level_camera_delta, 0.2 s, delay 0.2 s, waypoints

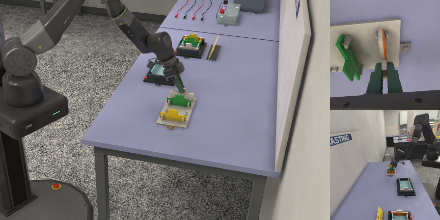R 104 890 1640, 44 89 -11, 23 0 97, 7. Base. Camera 945, 2 52 85, 100 -4 0

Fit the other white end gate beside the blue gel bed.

R497452507501500501493 B500501499
